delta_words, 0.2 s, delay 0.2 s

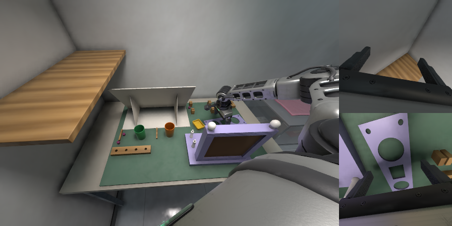R 317 525 456, 25 97 6, -22 0 97, 110. L -364 -229 283, -64 45 62, 70 0 72, 110. Base. Head -29 46. Camera 576, 0 72 70, 100 0 0

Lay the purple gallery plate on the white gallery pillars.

R right 5 down 27 tipaway 0 L right 0 B500500500
